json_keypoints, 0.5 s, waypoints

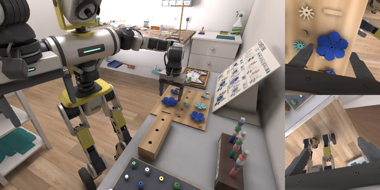R 352 -247 238, 0 0 -100, 0 -100 0, 110. L 360 240 51, -1 0 -100, -96 -28 1, 84. Base. Camera 705 -268 457, -61 57 -56, 68 73 0
{"right": {"points": [351.9, -246.9, 357.6, 352.2, -182.0, 237.6, 352.0, -312.0, 237.7]}, "left": {"points": [361.1, 240.8, 171.1, 310.4, 226.1, 51.4, 410.2, 254.7, 50.7]}, "base": [0.0, 0.0, 0.000]}

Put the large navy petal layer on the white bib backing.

{"right": {"points": [351.8, -246.9, 357.7, 352.1, -181.9, 237.6, 351.9, -311.9, 237.7]}, "left": {"points": [360.8, 241.5, 144.1, 311.5, 226.7, 24.0, 410.9, 256.8, 24.3]}}
